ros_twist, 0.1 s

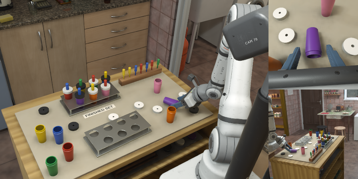R 461 -130 943, 66 28 -70, 39 -92 1, 60. Base. Camera -305 631 1815, 66 -44 -61, -53 -85 5

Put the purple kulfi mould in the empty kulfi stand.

twist: {linear: {x: 0.003, y: 0.000, z: -0.033}, angular: {x: 0.00, y: 0.00, z: 0.00}}
gripper: {position: 0.060}
cmd_vel: {linear: {x: 0.000, y: 0.000}, angular: {z: 0.00}}
